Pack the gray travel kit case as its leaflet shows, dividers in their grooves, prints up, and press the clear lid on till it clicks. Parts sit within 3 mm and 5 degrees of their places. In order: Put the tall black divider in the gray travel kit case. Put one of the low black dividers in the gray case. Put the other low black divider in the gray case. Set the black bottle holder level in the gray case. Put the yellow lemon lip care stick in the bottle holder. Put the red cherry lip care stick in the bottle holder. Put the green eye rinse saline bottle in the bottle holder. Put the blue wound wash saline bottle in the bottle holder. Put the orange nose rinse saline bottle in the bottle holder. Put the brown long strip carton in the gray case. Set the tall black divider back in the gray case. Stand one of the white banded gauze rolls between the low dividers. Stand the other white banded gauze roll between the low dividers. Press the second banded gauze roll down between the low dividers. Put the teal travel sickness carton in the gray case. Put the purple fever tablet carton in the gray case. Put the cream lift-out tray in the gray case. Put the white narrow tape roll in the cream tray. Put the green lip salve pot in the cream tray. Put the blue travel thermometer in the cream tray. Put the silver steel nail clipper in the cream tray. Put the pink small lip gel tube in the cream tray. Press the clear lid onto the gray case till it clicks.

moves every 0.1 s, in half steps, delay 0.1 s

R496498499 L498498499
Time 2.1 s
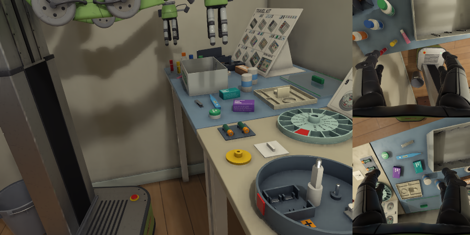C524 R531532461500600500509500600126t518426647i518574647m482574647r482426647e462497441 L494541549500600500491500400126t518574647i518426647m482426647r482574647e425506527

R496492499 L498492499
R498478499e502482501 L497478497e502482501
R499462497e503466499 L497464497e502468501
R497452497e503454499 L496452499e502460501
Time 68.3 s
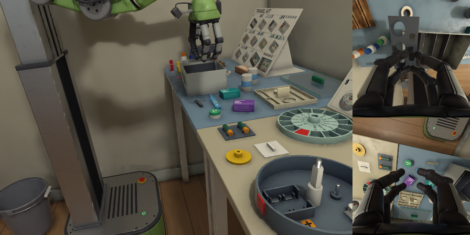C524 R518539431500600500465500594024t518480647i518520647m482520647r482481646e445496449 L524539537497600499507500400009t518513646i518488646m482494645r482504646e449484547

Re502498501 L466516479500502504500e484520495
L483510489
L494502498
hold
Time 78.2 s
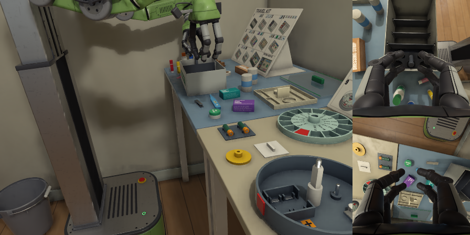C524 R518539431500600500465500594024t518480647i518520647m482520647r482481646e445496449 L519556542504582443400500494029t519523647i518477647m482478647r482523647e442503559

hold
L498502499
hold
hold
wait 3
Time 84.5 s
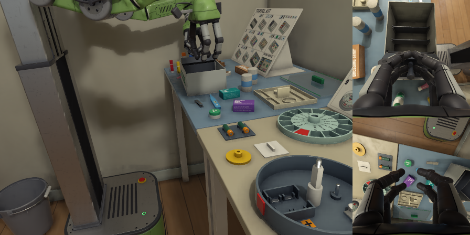C524 R518539431500600500465500594024t518480647i518520647m482520647r482481646e445496449 L519555535503583444400499494000t519508646i518495646m482488646r482511646e441503557

L500490478535500501500
L498490480537500502500
L499490483537500502500
L501494484535500501500
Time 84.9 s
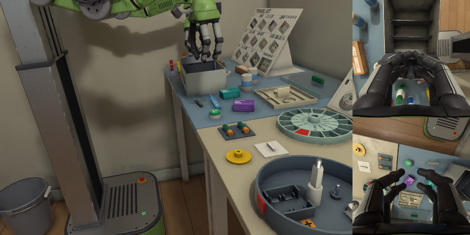C524 R518539431500600500465500594024t518480647i518520647m482520647r482481646e445496450 L520553531502594467400500494000t519508646i518495646m482488646r482511646e441501552

L500496486534500503500
L497496486534500503500
L499496487533500500500
L498496489528500501500
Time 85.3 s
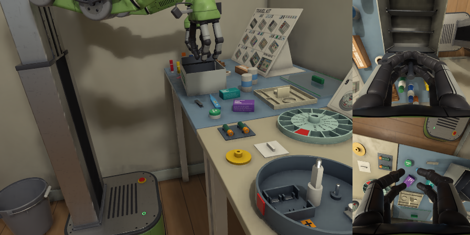C524 R518539431500600500465500594024t518480647i518520647m482520647r482481646e445496450 L520553529500600493400500494000t519508646i518495646m482488646r482511646e444499547

L498496492521500501500
L498498496512500500500
L497500501
hold
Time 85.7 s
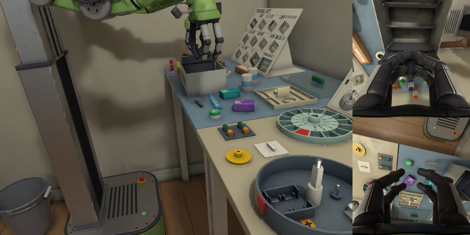C524 R518539431500600500465500594024t518480647i518520647m482520647r482481646e445496450 L520552527499600509400500494000t519508646i518495646m482488646r482511646e446497543

hold
hold
hold
hold
L497500501506500499500
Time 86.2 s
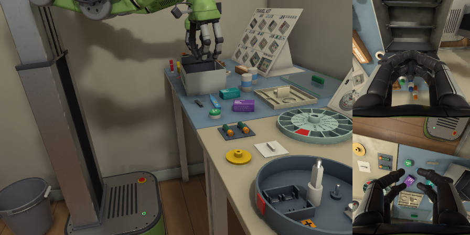C524 R518539431500600500465500594024t518480647i518520647m482520647r482481646e445496450 L520552527499600509400500494000t519508646i518495646m482488646r482511646e446497543

L497504501512500500500
L498508499
L498512499
L497514501
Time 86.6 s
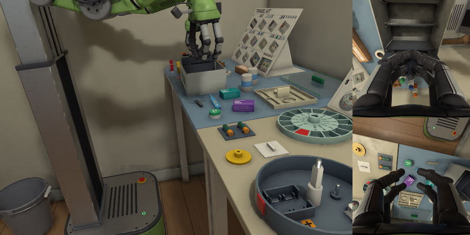C524 R518539431500600500465500594024t518480647i518520647m482520647r482481646e445496450 L520553527499599514400500494000t519508646i518495646m482488646r482511646e447497541

L496512502
hold
hold
hold
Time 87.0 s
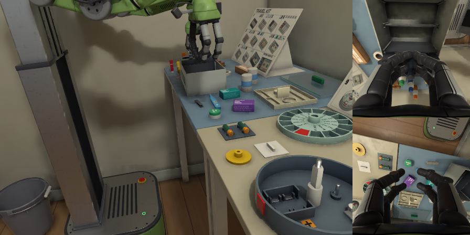C524 R518539431500600500465500594024t518480647i518520647m482520647r482481646e445496450 L520556527499599514400500494000t519508646i518495646m482488646r482511646e447498541

hold
hold
hold
hold
hold
hold
L499498502
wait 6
L497518501
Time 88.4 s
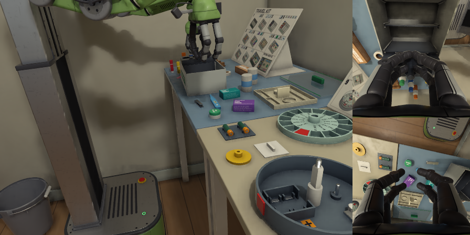C524 R518539431500600500465500594024t518480647i518520647m482520647r482481646e445496450 L520556527499599514400500494000t519508646i518495646m482488646r482511646e447498542

L497538501
L497548501
L499546502500500500500
L497546501
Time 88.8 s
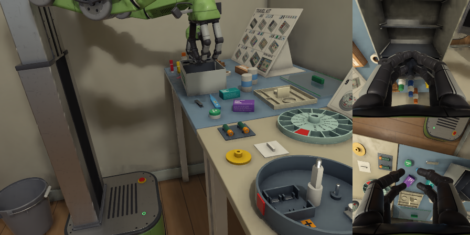C524 R518539431500600500465500594024t518480647i518520647m482520647r482481646e445496450 L520563527499599514400500494000t519508646i518495646m482488646r482511646e447501541

L497544501
L497534501
L497522501
L497510501
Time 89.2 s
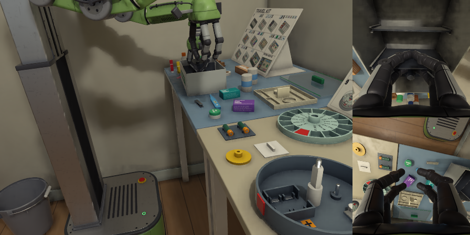C524 R518539431500600500465500594024t518480647i518520647m482520647r482481646e445496450 L520572527498599514400499494000t519508646i518495646m482488646r482511646e447504541

hold
hold
Li500503499m500511496r500489495
Lt500499500i500501500m500504499r500496499
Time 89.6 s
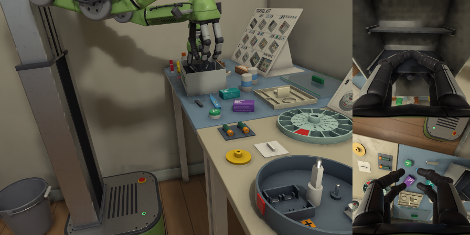C524 R518539431500600500465500594024t518480647i518520647m482520647r482481646e445496450 L520574527499599514400499494000t519508646i518495646m482488646r482511646e447504541

Lt500501500i500499500m500499500r500501500
Lt500502500i500499500m500499500r500501500
Lt500502500i500498500m500498500r500502500
L497500501t500503500i500497500m500498500r500502500
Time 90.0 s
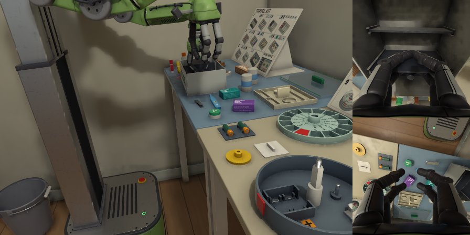C524 R518539431500600500465500594024t518480647i518520647m482520647r482481646e445496450 L520574527499599514400500494000t519509646i518494647m482486647r482513647e447504541

Lt500506500i500492500m500495500r500505500
Lt500510500i500486500m500491500r500509500
Lt500509500m500493499r500507499
Lm500497499
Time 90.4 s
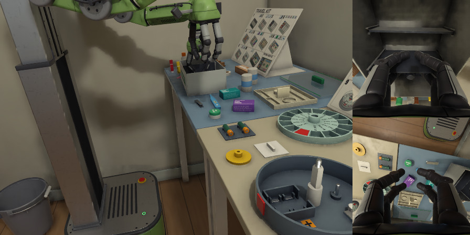C524 R518539431500600500465500594024t518480647i518520647m482520647r482481646e445496450 L520574527499599514400499494013t519516646i518487646m482482647r482517647e447504541

Lr500502500
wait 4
Lm500500501
hold
hold
L499496502
L499486502
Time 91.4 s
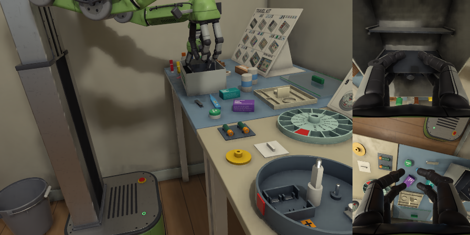C524 R518539431500600500465500594024t518480647i518520647m482520647r482481646e445496450 L520574527499599514400499494027t519521646i518479647m482478647r482522647e447504541

L499472502
L497454501
L498442503
L498436515
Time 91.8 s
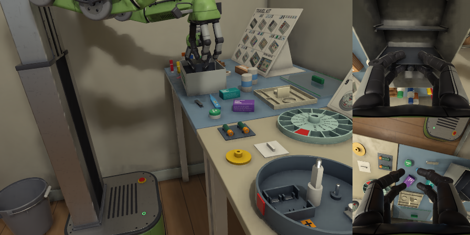C524 R518539431500600500465500594024t518480647i518520647m482520647r482481646e445496450 L520567527499599514400500494027t519521646i518479647m482478647r482522647e447503541

L497438531
L497444546
L496454554
L495466544
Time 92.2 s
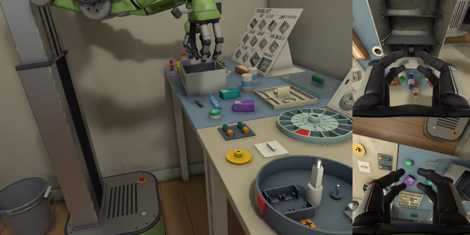C524 R518539431500600501465500594024t518480647i518520647m482520647r482481646e445496449 L520554535499599514400500494027t519521646i518479647m482478647r482522647e445498544

L497478531
L498488515
hold
hold
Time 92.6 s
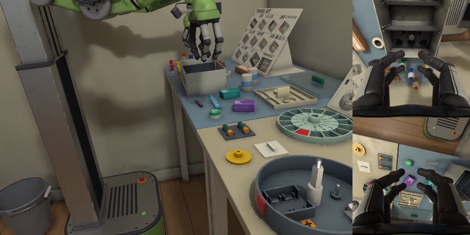C524 R518539431500600500465500594024t518480647i518520647m482520647r482481646e445496449 L519550540499599514400500494027t519521646i518479647m482478647r482522647e445497546

hold
hold
hold
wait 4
L485504524496512500500t500501501i500499500m500499500
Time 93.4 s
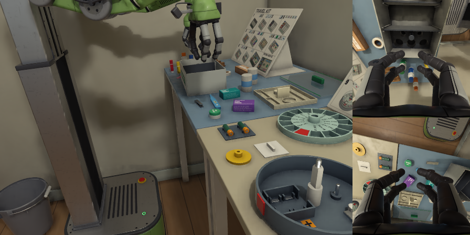C524 R518539431500600500465500594024t518480647i518520647m482520647r482481646e445496450 L519550540499599514400500494027t519521646i518479647m482478647r482522647e445496546

L470510547493526500500
L458514566493534500500t500501500
L453514577492540502500
Re503498499 L451516580492544502500e453530525
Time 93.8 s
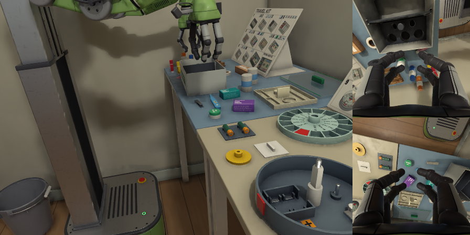C524 R518539431500600501465500594024t518480647i518520647m482520647r482481646e445496449 L514552548501600510400500510028t519522647i518478647m482478647r482522647e438500550

L453516577492542502500
L457516572492540505500
L462512564493536503500
L471510546496526502500
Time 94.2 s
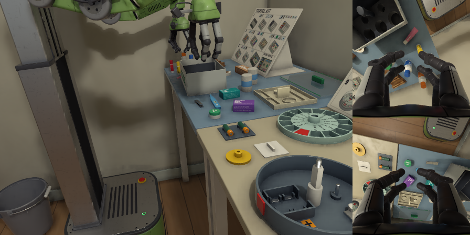C524 R518538431500600500465500594024t518480647i518520647m482520647r482481646e445496449 L503556566501600501410500544029t519522646i518478647m482477647r482522647e428505554

L481506530498516503500
L490502515499508502500
hold
hold
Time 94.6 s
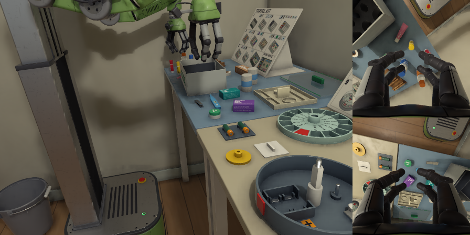C524 R518539431500600500465500594024t518480647i518520647m482520647r482481646e445496449 L500557572500600499415501553029t519522646i518478647m482477647r482522647e426506556

hold
hold
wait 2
L497520501
L497542501502500501500
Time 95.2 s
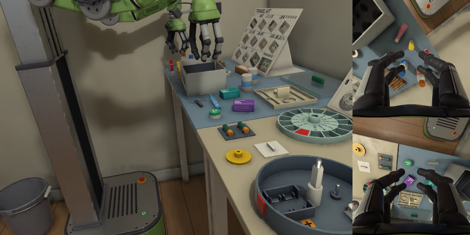C524 R518539431500600500465500594024t518480647i518520647m482520647r482481646e445496450 L500557572500600499415500553029t519522646i518478647m482477647r482522647e426506556

L497550501
L498546499
L498538499
L497528501
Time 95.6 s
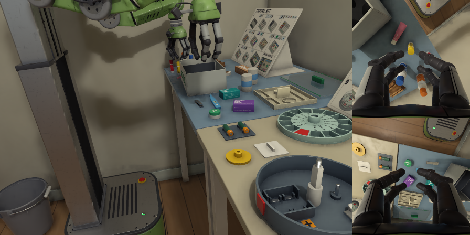C524 R518539431500600500465500594024t518480647i518520647m482520647r482481646e445496450 L500567572499600500415499553029t519522646i518478647m482477647r482522647e425510555

L497512501
hold
hold
Lt500498500i500503500m500504499r500497500
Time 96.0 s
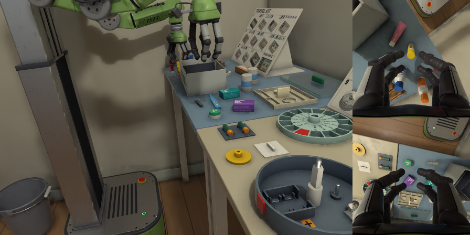C524 R518539431500600500465500594024t518480647i518520647m482520647r482481646e445496450 L500571572500600500415500553029t519522646i518478647m482477647r482522647e425511555

Lt500496500i500505500m500506499r500495500
Lt500496500i500505500m500506500r500495500
Lt500496500i500505500m500505500r500495500
Lt500496500i500505500m500504500r500495500
Lt500496500i500505500m500505500r500495500
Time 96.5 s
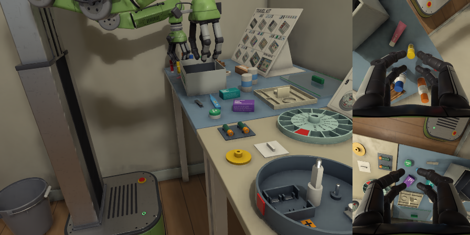C524 R518539431500600500465500594024t518480647i518520647m482520647r482481646e445496449 L500571572500600500415500553019t519518646i518483647m482483647r482517647e425511555

Lt500496500i500505500m500505500r500495500
Lt500501500i500501500m500505500r500495500
Lt500501500i500500499m500505500r500495500
Lm500505500r500495500
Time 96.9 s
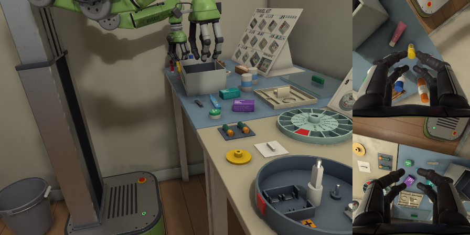C524 R518539431500600500465500594024t518480647i518520647m482520647r482481646e445496450 L500571572500600500415500553015t519516647i518485647m482489647r482511647e425511555

Lm500505500r500495500
Lt500498499i500503499m500502499r500498499
Lt500494498i500509498m500506497r500493497
Lt500490497i500514495m500511494r500489494
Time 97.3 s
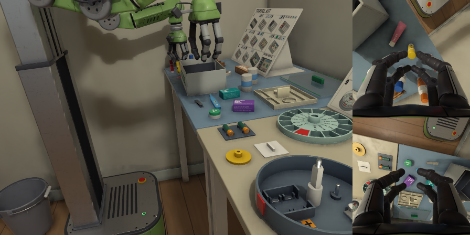C524 R518539431500600500465500594024t518480647i518520647m482520647r482481646e445496449 L500571572500600500415500553016t519516647i518485646m482493647r482507647e425511555

hold
hold
hold
L501474498500496500500
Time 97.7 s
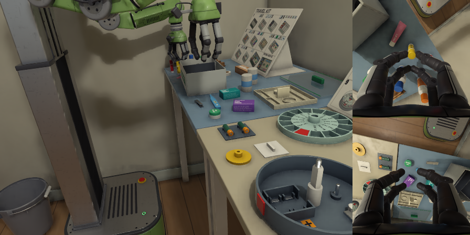C524 R518539431500600500465500594024t518480647i518520647m482520647r482481646e445496450 L500571572500600500415500553012t519515647i518487646m482494646r482506646e425511555

L503446495500492500500
L506424487500486500500
L508412479500480500500
L515408472500472500500
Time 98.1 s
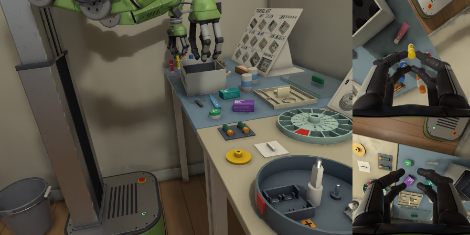C524 R518539431500600500465500594024t518480647i518520647m482520647r482481646e445496450 L501561570500600500412500548012t519515647i518487646m482494646r482506646e426507555

L521414466499466502500
L530438453499458502500e537458495
L539462439500450500500e540470490
L545484434498446499500
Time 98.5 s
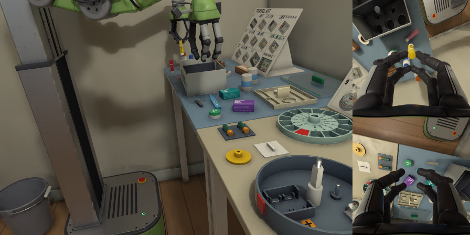C524 R518539431500600500465500594024t518480647i518520647m482520647r482481646e445496450 L506543563500600501403500524012t519515647i518487646m482494646r482505646e431497554

L547496430498444499500
L544500431498444499500
L543502432498444499500
L539510439499444497500
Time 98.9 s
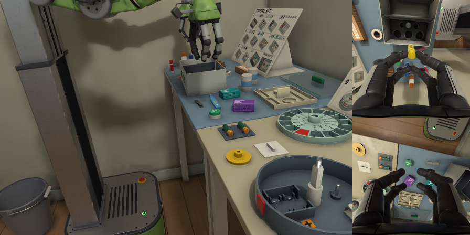C524 R518539431500600500465500594024t518480647i518520647m482520647r482481646e445495450 L515542550499600501401499488012t519515647i518487646m482494646r482505646e441492551

L533520448499448497500
L523534465499462497500
L513548480499476497500
L503560492499488497500
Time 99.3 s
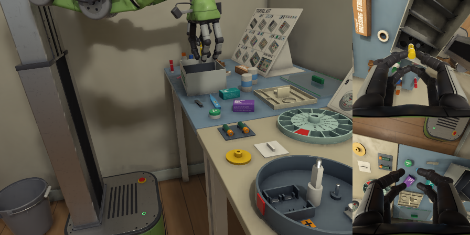C524 R518539431500600500465500594024t518480647i518520647m482520647r482481646e445495450 L524546537499600501414499449012t519515647i518487646m482494646r482505646e448490547

L497562501
L496552502
L498534503
L498518503
